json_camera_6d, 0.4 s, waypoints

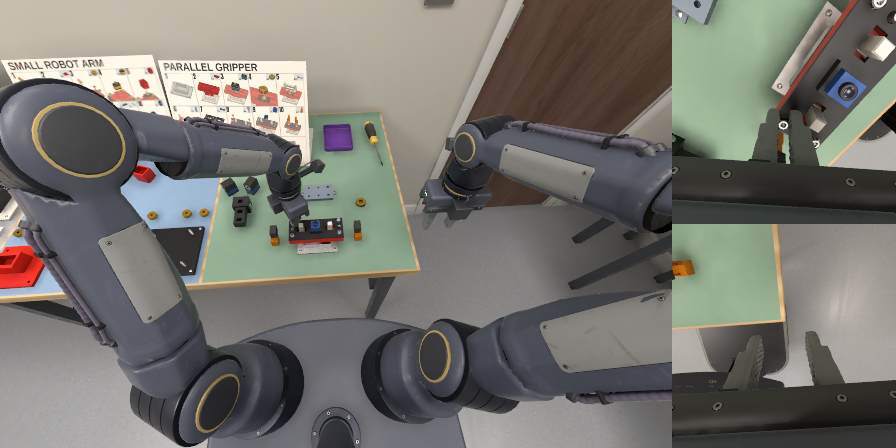R 222 -4 588, 0 53 85, 100 -6 4, 40. L -109 -11 703, 0 53 85, 54 72 -45, 9. Base. Head -4 58. Camera 670, 0 -53 -85
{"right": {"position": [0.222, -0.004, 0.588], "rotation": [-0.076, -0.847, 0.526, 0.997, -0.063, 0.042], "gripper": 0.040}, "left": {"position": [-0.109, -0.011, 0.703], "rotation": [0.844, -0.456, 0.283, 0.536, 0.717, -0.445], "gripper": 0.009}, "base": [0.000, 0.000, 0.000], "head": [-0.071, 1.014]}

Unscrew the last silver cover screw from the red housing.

{"right": {"position": [0.222, -0.004, 0.588], "rotation": [-0.076, -0.847, 0.526, 0.997, -0.063, 0.042], "gripper": 0.040}, "left": {"position": [-0.113, -0.013, 0.704], "rotation": [0.361, -0.792, 0.493, 0.932, 0.307, -0.191], "gripper": 0.006}, "base": [0.000, 0.000, 0.000], "head": [-0.072, 1.013]}
